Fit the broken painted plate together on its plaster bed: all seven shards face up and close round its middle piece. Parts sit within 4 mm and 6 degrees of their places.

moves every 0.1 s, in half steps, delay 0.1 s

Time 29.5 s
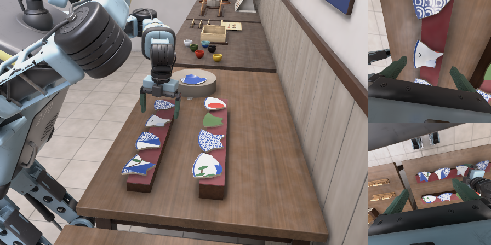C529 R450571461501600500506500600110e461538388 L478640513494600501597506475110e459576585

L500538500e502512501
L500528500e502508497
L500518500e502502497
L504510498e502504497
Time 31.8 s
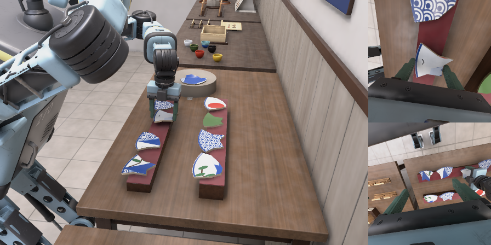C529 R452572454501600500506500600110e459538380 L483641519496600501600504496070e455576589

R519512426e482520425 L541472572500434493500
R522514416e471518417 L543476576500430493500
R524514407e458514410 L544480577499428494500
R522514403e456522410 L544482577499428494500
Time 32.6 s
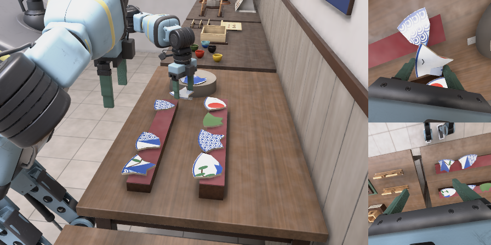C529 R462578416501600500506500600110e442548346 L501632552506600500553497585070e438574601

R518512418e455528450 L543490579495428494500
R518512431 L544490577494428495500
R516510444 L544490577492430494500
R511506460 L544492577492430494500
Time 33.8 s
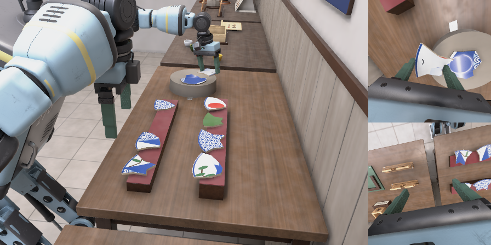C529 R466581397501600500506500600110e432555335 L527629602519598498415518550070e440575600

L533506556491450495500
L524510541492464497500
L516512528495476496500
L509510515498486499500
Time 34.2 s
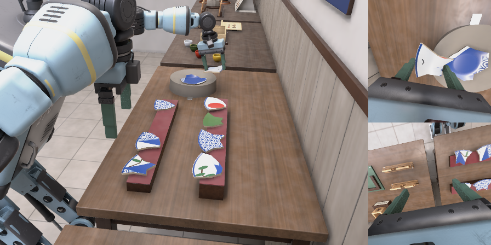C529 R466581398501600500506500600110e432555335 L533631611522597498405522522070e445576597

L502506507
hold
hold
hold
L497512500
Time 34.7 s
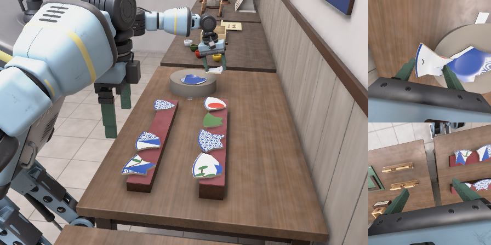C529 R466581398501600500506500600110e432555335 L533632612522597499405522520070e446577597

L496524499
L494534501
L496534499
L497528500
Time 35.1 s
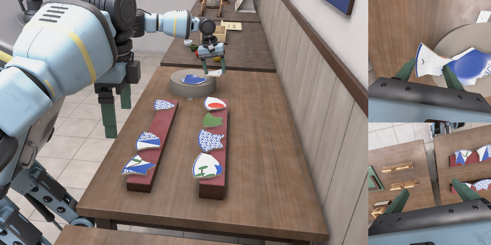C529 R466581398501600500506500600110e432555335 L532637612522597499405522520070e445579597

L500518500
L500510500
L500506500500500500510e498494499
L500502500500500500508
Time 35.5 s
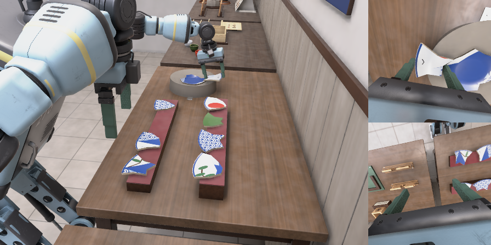C529 R466581397501600500506500600110e432555335 L532641612522597499405522520071e445580597

hold
R500500500
hold
hold
hold
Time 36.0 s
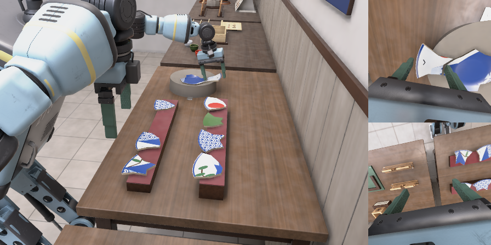C529 R466581397501600500506500600110e432555335 L532641612522597499405522520078e445579597

hold
L490498503
L484498505
L484498505
L488500503
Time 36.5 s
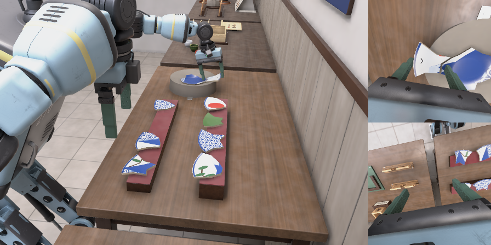C529 R466581398501600500506500600110e432555335 L530641613523597499405522520078e442579599

L493502502
L496502502
L500500500500500500500
L504498498
hold
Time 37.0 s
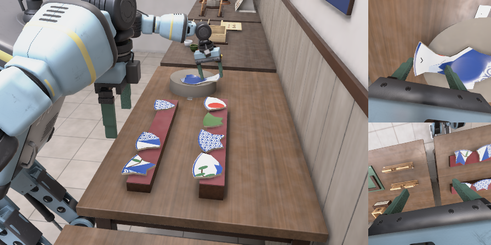C529 R466581397501600500506500600110e432555335 L529641613523597499405523520078e442579599

L503498500
hold
hold
hold
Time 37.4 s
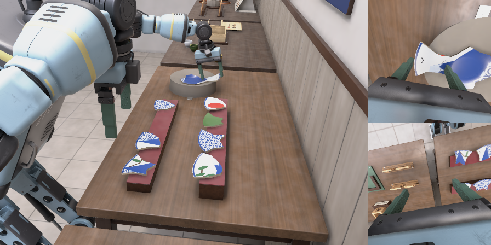C529 R466581398501600500506500600110e432555335 L530641613523597499405523520078e442579599

L500484490
L500470474
L495460441500500503500
L491460410501500506532
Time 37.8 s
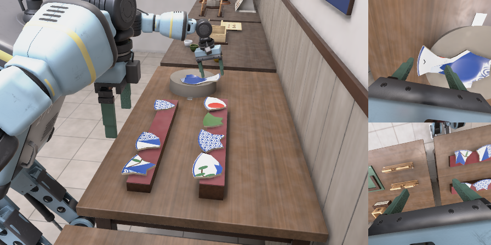C529 R466581398501600499506500600110e432555335 L529636607522598499404522520078e441577600

L492466385
L489474373499500504500e509484495
L489480367499500504500e520484487
L490484366501500506500e531488479
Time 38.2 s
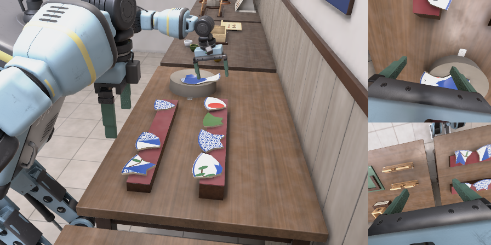C529 R466581397501600499506500600110e432556335 L528629581519598499404519520110e443574599

L490488366500502507500e540488471
L490492366e548488464
L490494366499500504500e549490459
L489496367500500507500e552488452
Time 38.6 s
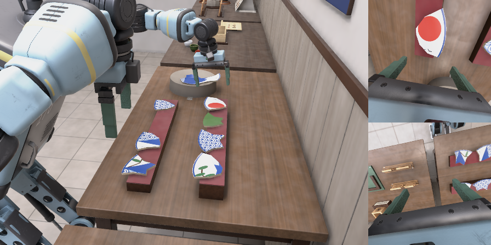C529 R466581398501600499506501600110e432555335 L526627552515599500403515520110e452572592

L490494366
L490498366501500506500
L490500366501500506500
L490500366498500506500e557492420
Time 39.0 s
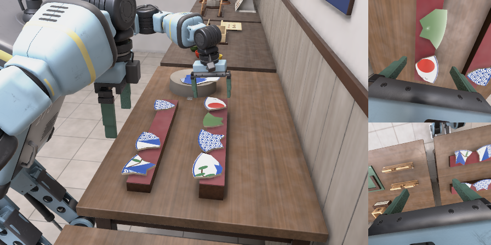C529 R466581398501600499506501600110e432555335 L524626523511599500403511520110e465570578

L490502366498500506500e554488410
L490502366499500504500
L490502366499502504500
L489506367501502506500
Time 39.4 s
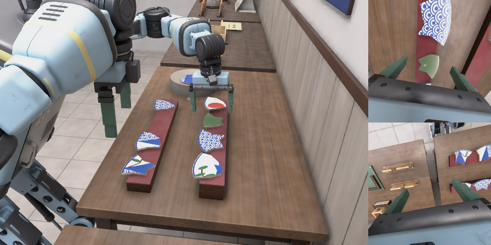C529 R466581398501600499506500600110e432555335 L522627494507600500402507521110e475569557

L491506367501500506500e532500383
L491508367499500504500e523502382
L492510370499500504500e513510381
L491510374e504512380
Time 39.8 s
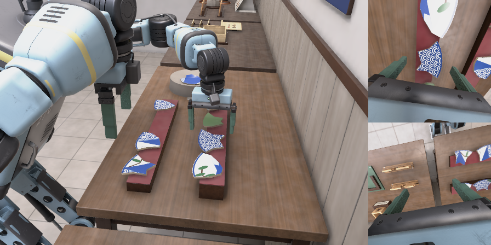C529 R466581397501600499506501600110e432555335 L520628465503600500402503521110e481571532

L493514388500500503500e495512385
L493516404e489514400
L495516431499500502500e488512427
L497516455499500502500
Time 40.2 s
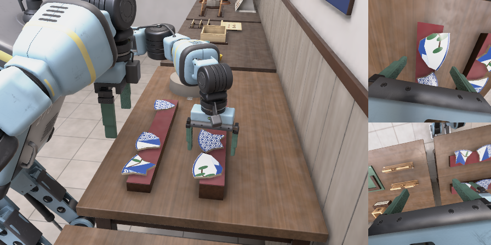C529 R466581397501600499506500600110e432555335 L519631446501600501402501521110e479573514

L500512477
L500508490
hold
hold
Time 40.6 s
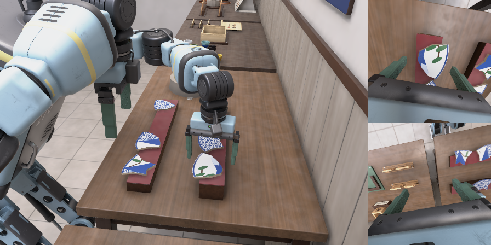C529 R466581398501600500506500600110e432555335 L519634442500600500402500521110e478575506

hold
L502512501
L502524501
L502532501
L503532500
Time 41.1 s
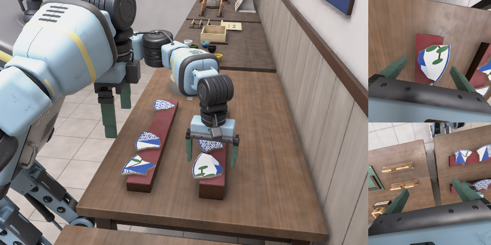C529 R466581398501600500506500600110e432555335 L519638442500600500402500521110e478577506

L501528498
L500520500
L500512500
L503506500
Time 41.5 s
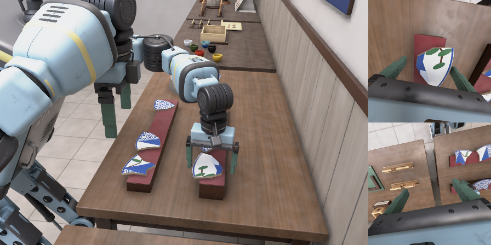C529 R466581397501600500506500600110e432555335 L519642442500600500402500521110e478580506

hold
hold
hold
L500500500500500500462
hold
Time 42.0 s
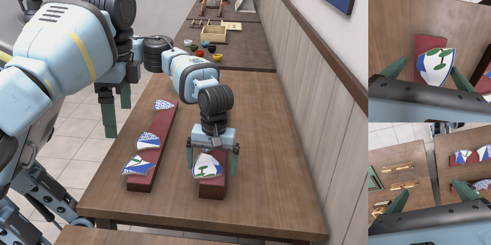C529 R466581398501600500506500600110e432555335 L520643442500600500402500521109e478580505

hold
hold
hold
hold
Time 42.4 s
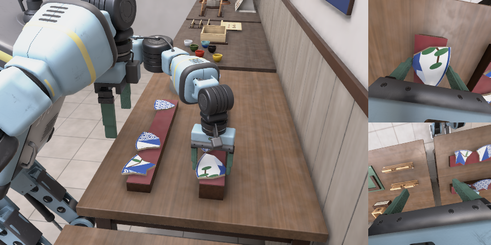C529 R466581398501600500506500600110e432555335 L520643442500600500402500521084e478580505

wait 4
L500486507
L499472517500504500500
L501460544500514500500
L504458574503526500500e514468577
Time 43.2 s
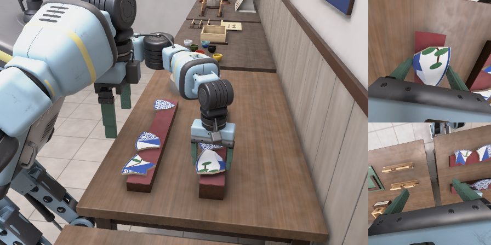C529 R466581397501600500506500600110e432555335 L520638446500600500403500525084e479577511

L506460600503534500500e512466603
L504468616503538500500e506476616
L503476626503542500500e498482620
L505480628504544501500e488488617
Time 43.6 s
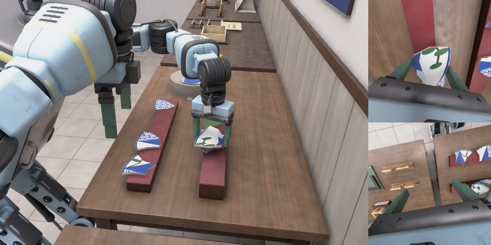C529 R466581398501600500506500600110e432555335 L520631470502600502414501551084e481571535

L505486628504544501500e481488609
L505490628506544499500
L505490630506542499500
L505494630504542501500
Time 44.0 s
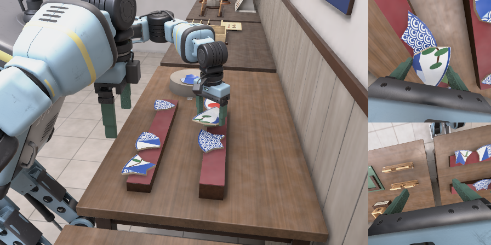C529 R466581397501600500506500600110e432555335 L521628494503600504432500573084e477570552

L505496628504544501500e459498589
L505496628504544501500e454494583
L505496628506544499500
L505498630507544500500
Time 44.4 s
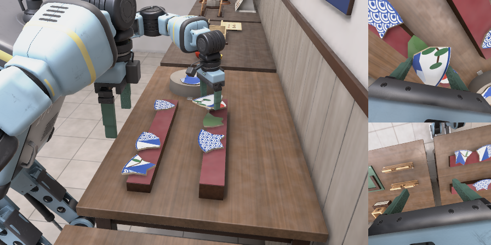C529 R466581398501600500506500600110e432555335 L522627525505600505462497593084e465570576

L504504629506544502500
L507500629506544502500
L507502629507544500500e450502552
L505502628507544500500e453500545
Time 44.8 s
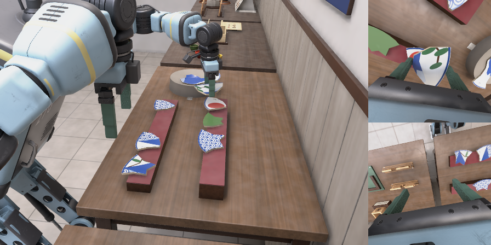C529 R466581398501600500506500600110e432555335 L523628553506600507494493600084e454571589

L505504628506544502500e455502539
L507502629506544502500
L505508630509544502500
L507508629509544502500
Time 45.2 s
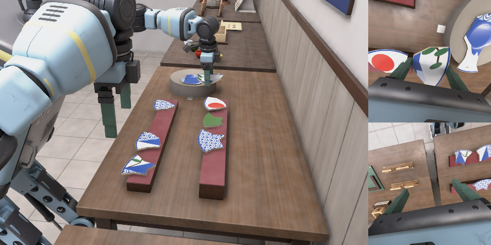C529 R466581398501600500506500600110e432555335 L523629581507599509526489596084e446573596

L505508628508544503500
L505510628506544502500
L506512626507544500500e494500505
L506514620509542502500
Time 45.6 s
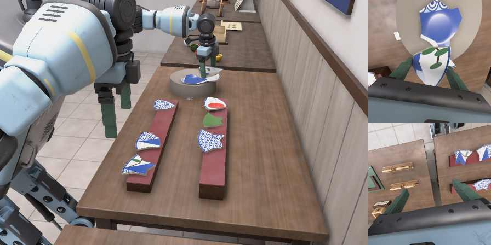C529 R466581398501600500506500600110e432555335 L524631608509599511555486582084e443574599

L507514606508538503500
L504516589506532502500
L506516565504524501500
L504514544504516501500
